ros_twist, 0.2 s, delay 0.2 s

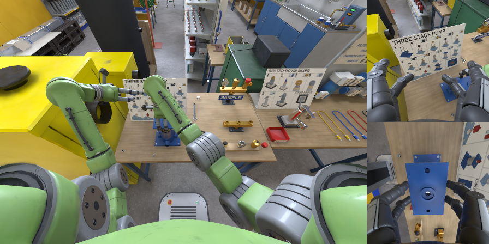R 499 109 192, 1 -1 -100, 100 1 1, 71, tips 19 -44 147, 18 43 147, -18 43 147, -18 -44 147. L 568 285 346, 72 -26 -64, -34 -94 0, 126, tips 18 85 141, 18 -84 142, -18 -39 147, -18 39 147. Base. Head 0 55. Camera 107 2 755, 57 0 -82, 0 -100 0

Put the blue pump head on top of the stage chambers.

right_twist: {linear: {x: -0.002, y: 0.000, z: -0.036}, angular: {x: 0.00, y: 0.00, z: 0.00}}
right_gripper: {position: 0.056}
right_thumb: {thumb_x: 0.000, thumb_y: 0.000, thumb_z: 0.000}
right_index: {index_x: 0.000, index_y: 0.000, index_z: 0.000}
right_middle: {middle_x: 0.000, middle_y: 0.000, middle_z: 0.000}
right_ring: {ring_x: 0.000, ring_y: 0.000, ring_z: 0.000}
left_twist: {linear: {x: 0.000, y: 0.000, z: 0.000}, angular: {x: 0.00, y: 0.00, z: 0.00}}
left_gripper: {position: 0.126}
left_thumb: {thumb_x: 0.000, thumb_y: 0.000, thumb_z: 0.000}
left_index: {index_x: 0.000, index_y: 0.000, index_z: 0.000}
left_middle: {middle_x: 0.000, middle_y: 0.000, middle_z: 0.000}
left_ring: {ring_x: 0.000, ring_y: 0.000, ring_z: 0.000}
cmd_vel: {linear: {x: 0.000, y: 0.000}, angular: {z: 0.00}}
head: {pan: 0.00, tilt: 0.00}
